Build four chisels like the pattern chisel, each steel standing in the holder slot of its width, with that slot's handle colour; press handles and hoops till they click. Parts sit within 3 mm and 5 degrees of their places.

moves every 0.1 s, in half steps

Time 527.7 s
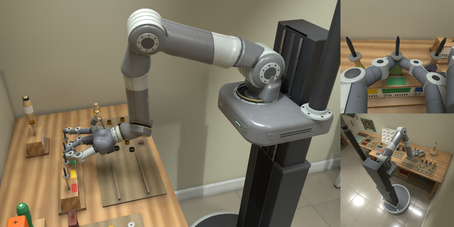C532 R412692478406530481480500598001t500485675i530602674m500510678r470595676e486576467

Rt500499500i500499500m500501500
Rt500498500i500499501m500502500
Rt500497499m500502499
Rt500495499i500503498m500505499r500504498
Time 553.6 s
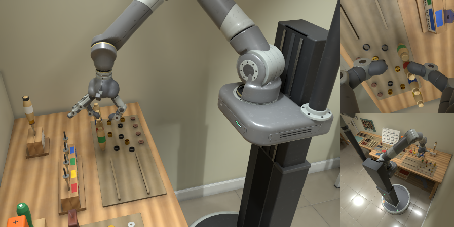C532 R440677513492600495401492513034t500470658i530624658m500527660r470625657e520547538

R516512516498534498500
R516512514500534498500
R514512514500536498500
R512510514500536500500
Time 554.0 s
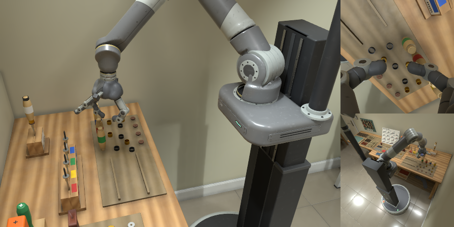C532 R443680516492600497408494540033t500470658i530624658m500527660r470625657e521545536

R514512516498536500500
R516512516498536498500
R514512514498536498500
R514512514500536498500e499498496
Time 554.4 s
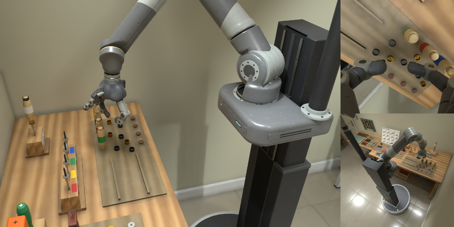C532 R446682519492600498421495561033t500470658i530624658m500527660r470625657e521544535

R514512514500536498500
R514512516500536498500
R514512516498536498500
R514514516498536498500
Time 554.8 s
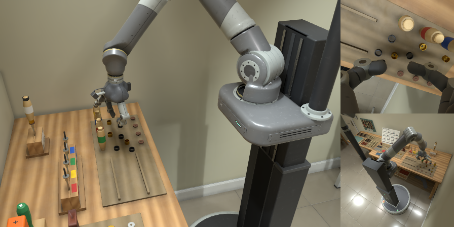C532 R450686523494600499444497583033t500470658i530624658m500527660r470625657e520544533

R514514516500536498500
R514512514500536498500
R516512514500536498500
R516514516498536498500
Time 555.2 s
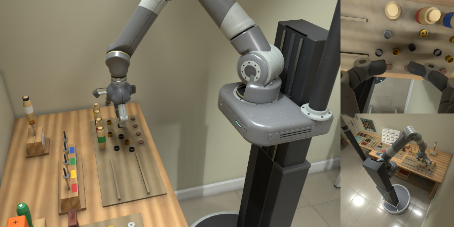C532 R453689527495600501470498595033t500470658i530624658m500527660r470625657e519543531

R514516516498536500500e497504504
R516516518500536498500e498504502
R516516516500534498500
R516516516498536498500
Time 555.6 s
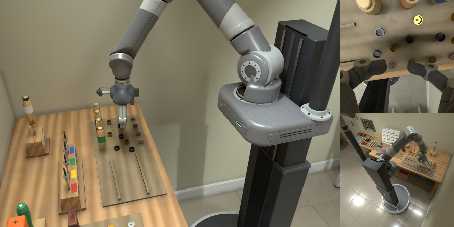C532 R456692530497600501497499600033t500470658i530624658m500527660r470625657e518544532

R516516516498536498500
R516516518500536498500
R516516518500536498500
R518518519500536498500
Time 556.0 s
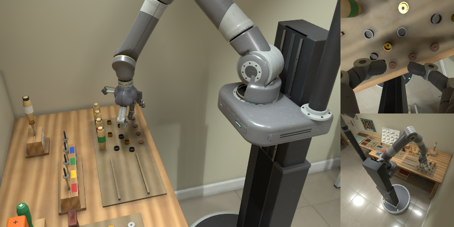C532 R460696535499600501525499597033t500470658i530624658m500527660r470625657e517545531

R517518521500536500500
R521522523498532500500
R528530528498526498500
R529536534500518498500
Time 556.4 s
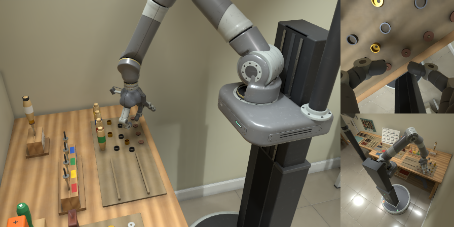C532 R465702540500600500547500588033t500470658i530624658m500527660r470625657e516547532

R528534532e499518524
R521524523
R511510510
R502502502
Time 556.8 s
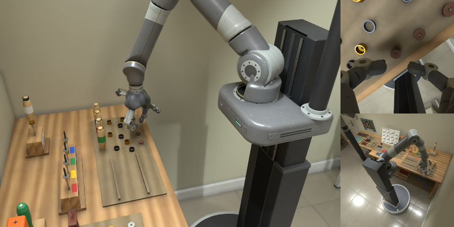C532 R469706544500600500548500588033t500470658i530624658m500527660r470625657e516550536

hold
hold
R500512498m500499500
R500526498t500507498i500499501m500490496r500498502
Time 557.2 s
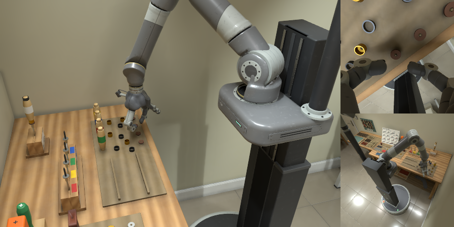C532 R469708544500600500548500588033t500470658i530624658m500527660r470625657e515551536

R498534498t500504500i500501499m500496500r500499500
R498536500t500506498i500499500m500491497r500499501
R502532498t500514494i500497503m500480490r500497503
R502524498t500500499i500502498m500498500r500503497
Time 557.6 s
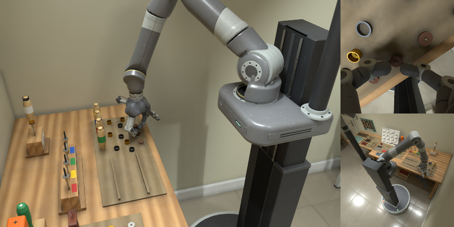C532 R469715544500600500548500588006t500481655i530620661m500510654r470621660e511556537

R500514500t500497502m500508504
R500508500
hold
R500500500
hold
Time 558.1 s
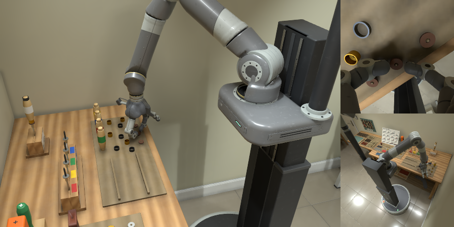C532 R469717544500600500548500588023t500475658i530624657m500522660r470624657e509558537

hold
Rt500506500m500496500
hold
Rm500496500
Rt500501500m500496500
Rt500498500m500496501
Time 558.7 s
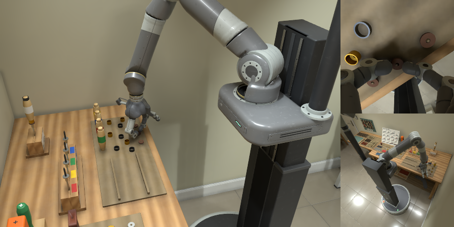C532 R469717544500600501548500588015t500479658i530624657m500518660r470625657e509558537

Rt500500499i500499501m500499499r500499501
Rt500501499i500494505m500499499r500494505
R500494500t500504499i500493506m500498499r500493506
R500488500t500503499i500492506r500492506
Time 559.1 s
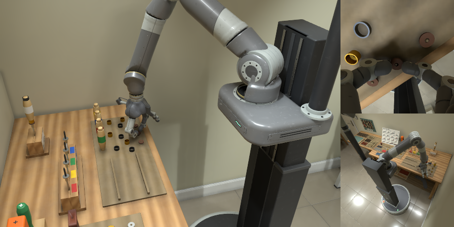C532 R469717544500600500548500588015t500479658i530620661m500517660r470620661e510558537

R500480500i500493505m500497499r500492506
R500474498i500494504
R496466487i500496503r500496503
R489458476i500497502r500497502e516470486
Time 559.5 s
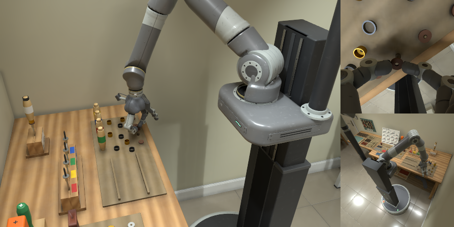C532 R468710542500600501548500588015t500479658i530612667m500518660r470612667e512553535

R480446457e514464474
R474438442e512458461
R470436429
R467440423
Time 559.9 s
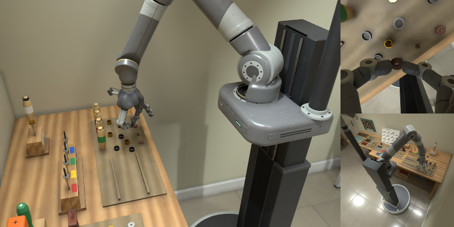C532 R462696529500600501548499588015t500479658i530611668m500518660r470611668e515544527

R465444420
R463448420
R461452418
R461454416e501486462
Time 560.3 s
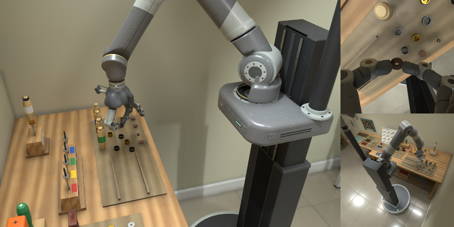C532 R454685511500600501548499588015t500479658i530611668m500518660r470611668e515538516

R462456414e499490465
R462458414
R462464412
R460466411498500502500
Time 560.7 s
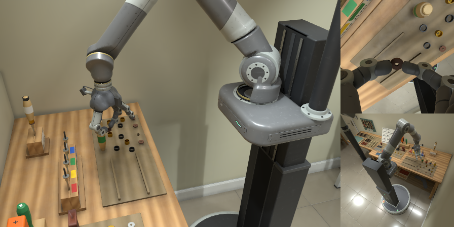C532 R446676491500600501548499588015t500479658i530611668m500518660r470611668e514536506

R458468411
R460472410
R459478407
R459484407e473520464
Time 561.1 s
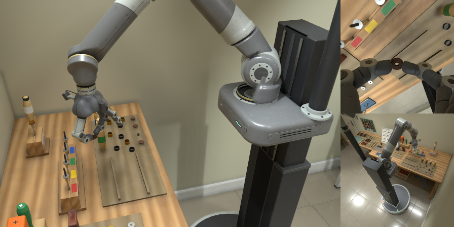C532 R436670471500600500548500588015t500479658i530611668m500518660r470611668e510538497

R459490407
R459496407
R458506409
R461518416
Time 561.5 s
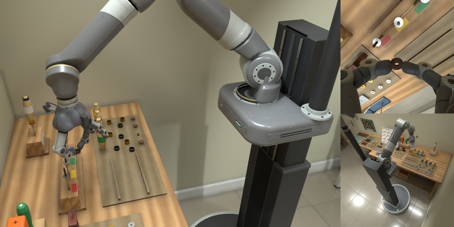C532 R427670451500600500548500588015t500479658i530611668m500518660r470611668e503545487

R469524435
R480524455
R491514479
hold
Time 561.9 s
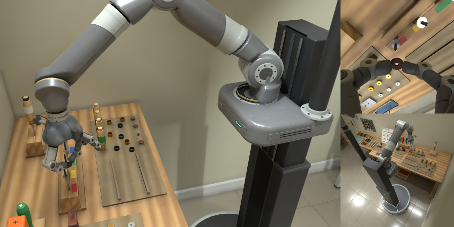C532 R424674442500600500548500588015t500479658i530611668m500518660r470611668e498551480

hold
R500500500
R496502499
R481510505498500498500
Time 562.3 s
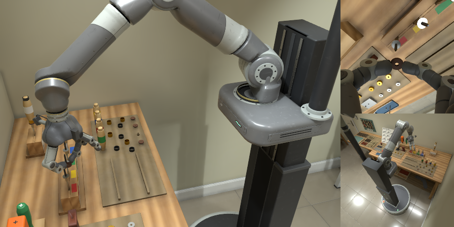C532 R423675442499600500548500588015t500479658i530611668m500518660r470611668e498552480

R468518512499500496500
R477518509e479530507
R492512501
R500510500
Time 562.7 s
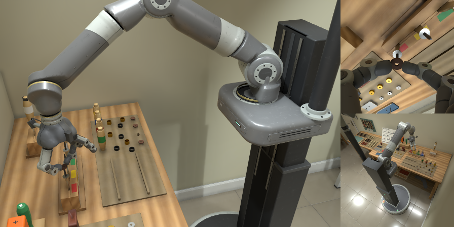C532 R419678444501600499548500588015t500479658i530611668m500518660r470611668e494557481

R500512500
R500518500
R500524502
R502524500
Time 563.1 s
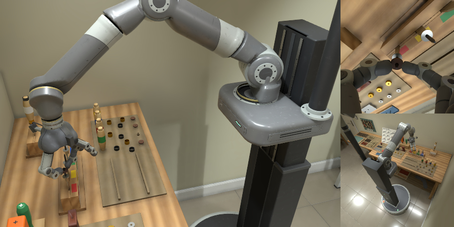C532 R419683444501600499548500588015t500479658i530611668m500518660r470611668e492559481

R500522500
R500520500
R500516500
R502510500
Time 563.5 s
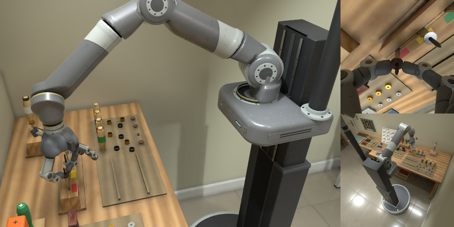C532 R419686444501600499548500588015t500479658i530611668m500518660r470611668e491561481

R500506500
R500504500
hold
hold
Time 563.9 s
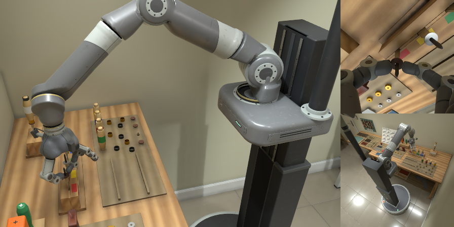C532 R419687444501600499548500588015t500479658i530611668m500518660r470611668e491562480

hold
Rt500501500m500498499
R500500500500498500500t500499500m500499500
Rt500498500m500502500
Rt500497500m500503500
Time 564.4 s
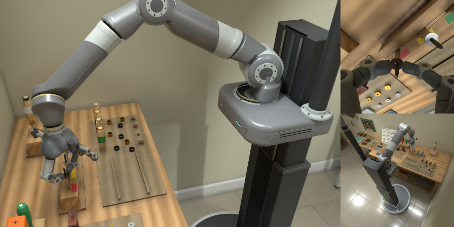C532 R419687444501600499547500588015t500479658i530611668m500518660r470611668e491562480

Rt500496500i500505497m500505500r500505497
Ri500509494r500509494
Rt500499500i500510492r500510492
R500494500t500498500i500508494m500503500r500507494
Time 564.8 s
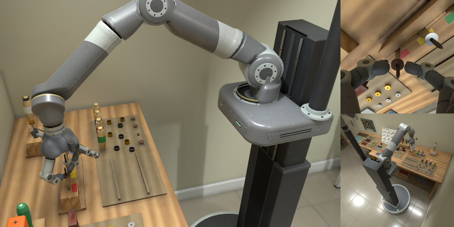C532 R419687444501600499547500588023t500475658i530620661m500522660r470619662e491562480

R500476500t500495500i500505495m500505500r500505496
R501454504i500503497r500505496
R511434522i500502498r500505496
R520428545e533446535
